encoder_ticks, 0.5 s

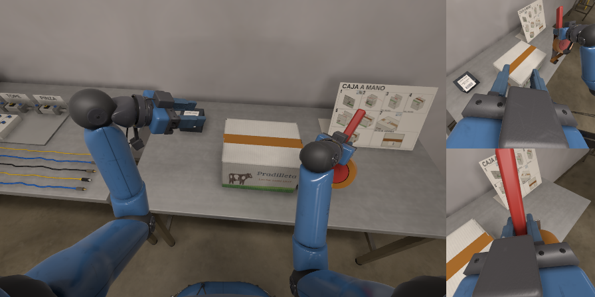R joints 1 7 133 -41 -89 21, 520 -369 319, 57 -67 -47, -71 -69 12, 26. L joints 4 29 137 57 -110 -22, 506 72 455, 47 -75 -46, -88 -46 -13, 46. Torso joints 676. Base. Head 0 52. Camera 106 0 816, 62 0 -78, 0 -100 0
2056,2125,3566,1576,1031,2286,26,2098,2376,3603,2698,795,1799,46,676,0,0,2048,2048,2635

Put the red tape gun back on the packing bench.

2236,2239,3331,1732,924,2325,0,2099,2376,3603,2699,795,1799,46,676,0,0,2048,2048,2634
